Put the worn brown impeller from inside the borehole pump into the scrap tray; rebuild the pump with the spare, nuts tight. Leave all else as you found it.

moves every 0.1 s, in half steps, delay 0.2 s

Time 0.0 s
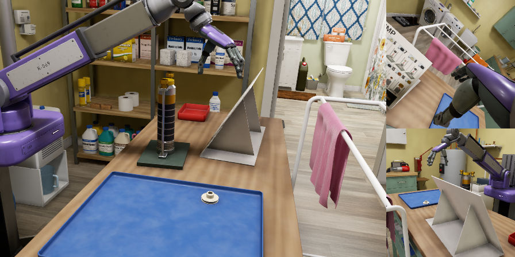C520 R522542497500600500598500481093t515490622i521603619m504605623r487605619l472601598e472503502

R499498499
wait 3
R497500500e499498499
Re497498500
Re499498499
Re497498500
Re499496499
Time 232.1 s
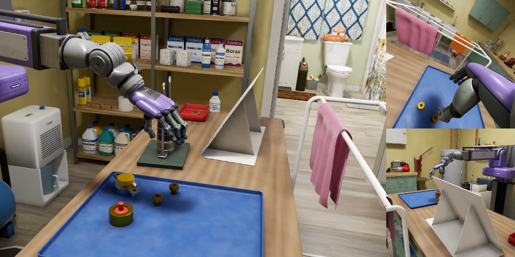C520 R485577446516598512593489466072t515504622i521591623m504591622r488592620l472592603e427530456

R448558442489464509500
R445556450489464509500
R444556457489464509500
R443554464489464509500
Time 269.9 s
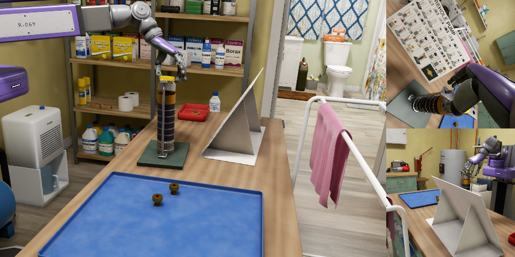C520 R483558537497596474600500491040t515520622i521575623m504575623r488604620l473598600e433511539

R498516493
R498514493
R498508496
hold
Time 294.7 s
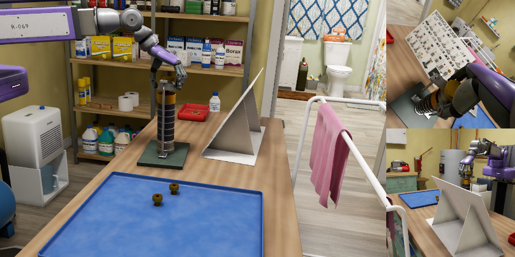C520 R482560525501600500599499513064t517507621i522585623m503587623r487582619l473584606e430512514

R499488499497504500500t500498500
R497476500492508500500i499500500m499500500r500502500
R499464501487510499500i500499500m500498500
R497460500484512499500m500497500
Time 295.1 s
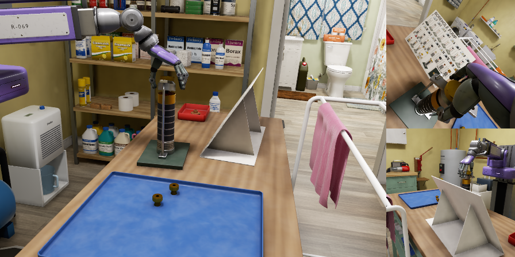C520 R482558525501600499599499511076t515503622i521593622m504596623r488592619l472592603e430510515

R497460494483514500500
R497460486482514502500
R494460475480516500500m500499500
R492462465480518500500
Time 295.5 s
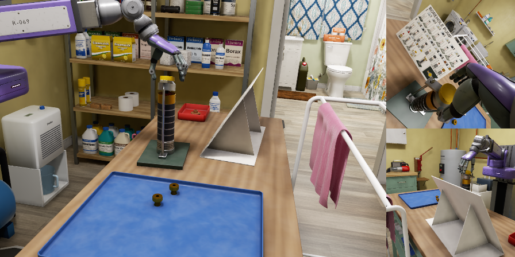C520 R482551524500599488600500502074t516503622i521592622m504593623r488593619l472592603e430504521

R492468465483516500500
R495478473489512500500
R497488486494506500500
hold
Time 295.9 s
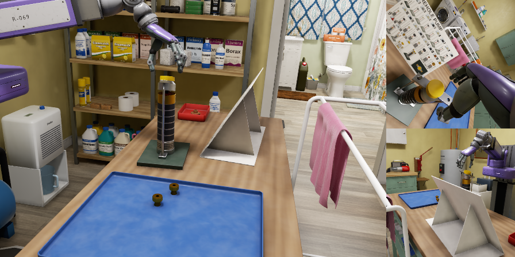C520 R481544518498597476600500491074t516503622i521592622m504592623r488593619l472592603e430499523

R497498497
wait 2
Rm500499500
Rt499497500i498503499m500488499r500494500l501499500
Rt499492501i496508498m500468491r500473496l502485503
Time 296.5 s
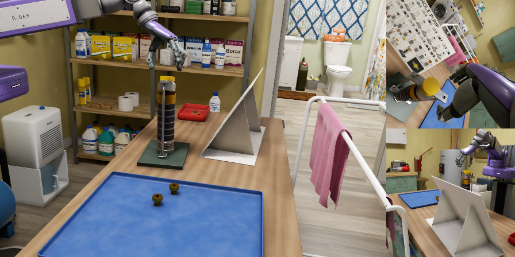C520 R481543517497597474599500489074t516503622i521592622m504592623r488593619l472592603e430499523

Rt499489500i495510497m501456479r501454482l505461498
Rt500490500i496508497m502459471r503451468l508448480
Rm502476476r504465464l508458467
Rl506478473
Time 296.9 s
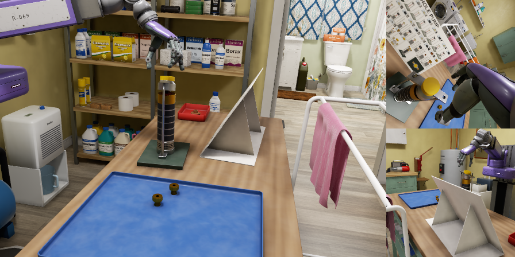C520 R481543517497597474599500489067t514493622i516601619m505548605r488548604l476555602e430499523

Rm500496492l502494484
Rm500498495r500499496l502499494
R498504496t500503500i500497501m500498496r500500498l502499495
R498514493t500507500i500494502
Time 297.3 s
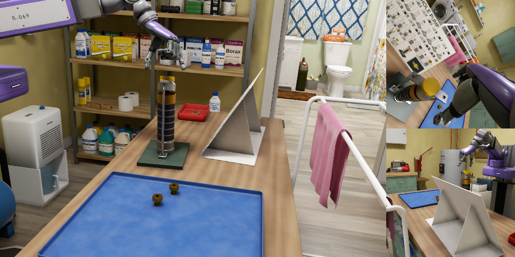C520 R481543517497597474599500489065t515490622i515603619m506537589r491531579l480533573e430499523

R498522490t500510500i500491503
R498526490500500500500t500511500i500490503
R498526490t500511500i500490502
R496528490t500511500i500489502
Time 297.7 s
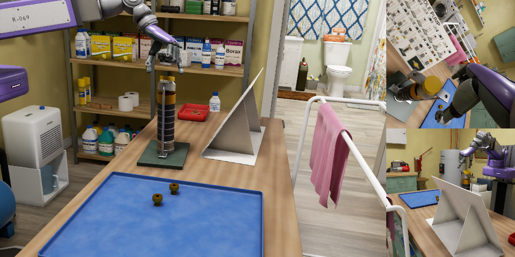C520 R481547516497597474599500489050t515500622i515594621m506536587r491532578l482532571e430502522

R497524492t500510500i500489501
R497520492t500508500i500490501
R498516493t500506500i499490500
R498514493t500505500i499496500
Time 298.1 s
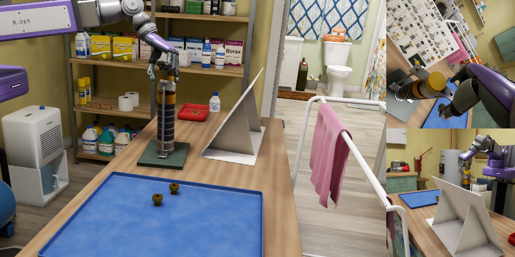C520 R481553514497597474599500489032t515512622i516581623m506536587r491532578l482532570e430507521

R498514493t500505500i500495500
R498514493t500506500i500496500
R497510494t501501499i501490499
Rt502521494i503472494m500499497r500499496l501500498
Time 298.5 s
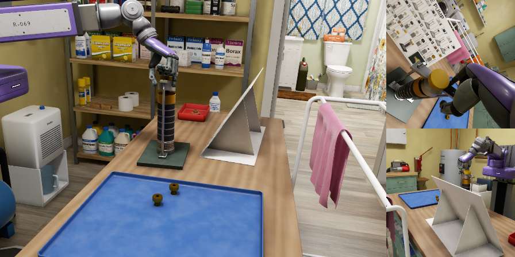C520 R481556513497597474599500489022t515518622i515574623m506536587r491532578l482532570e429509520

Rt500498500i500501500m500501500r500500499l501500500
Rt499498501i499508501m500500501
Rt499499501i500502500m500500501r500500501
Rt500500501i500505500m500500501
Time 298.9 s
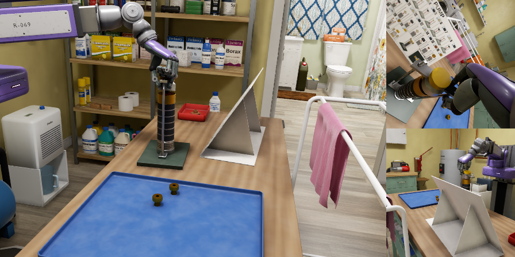C520 R481557513497597474599500489014t515523621i515568623m506536586r491531577l482532570e429510520

Ri500503500
Rt500502501i500501501
Rt500505500i500499500
Rt500506500i500497500
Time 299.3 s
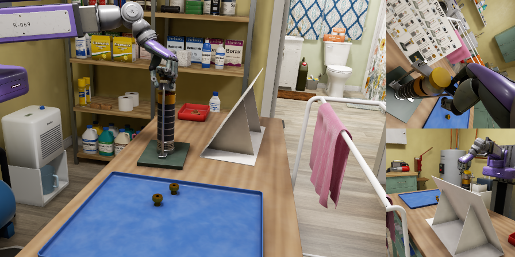C520 R480557513497597474599500489015t515524622i516571623m506536587r491531578l482532570e429510520

Rt500506500i500495500
Rt500505500i500494499
Rt500505500
Rt500505500
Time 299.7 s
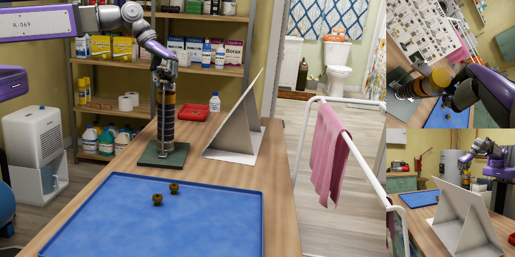C520 R480557513497597474599500489005t515531622i516565623m506536587r491531578l482532570e429510520

Rt500504500i500504501
Rt500500499
Rt502523489i503479494m500499497r500499498l501500499
Rt507542471i509455477m500498496r500499496l501499497
Rt510550456i513446461m500498496l502499496
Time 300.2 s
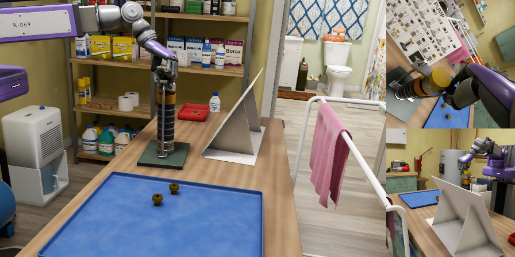C520 R480557513497597474599500489002t515534622i516567623m506536587r491531578l482532570e429510520

Ri512450462m500498496r500499496l502499496
Rt510548457i511453465m501498496r500499496l502500496
Rt509546460i511454466m501498496r500499496l501499496
Rm500499496r500499496l501499496
